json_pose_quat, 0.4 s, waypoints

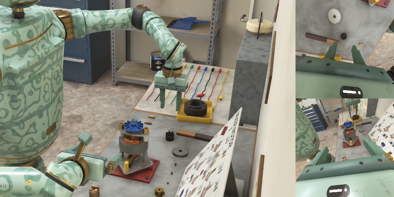R 432 -223 211, -4 95 -30, 100 4 0, 110. L 512 215 146, 0 -1 -100, -100 -1 0, 46. Base. Camera 818 -995 823, -27 84 -46, 95 32 2
{"right": {"position": [0.432, -0.223, 0.211], "rotation": [0.429, -0.557, -0.582, -0.409], "gripper": 0.110}, "left": {"position": [0.512, 0.215, 0.146], "rotation": [0.001, 0.711, -0.703, 0.003], "gripper": 0.046}, "base": [0.000, 0.000, 0.000]}

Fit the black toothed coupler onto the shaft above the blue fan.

{"left": {"position": [0.515, 0.222, 0.019], "rotation": [0.000, 0.713, -0.701, 0.002]}}
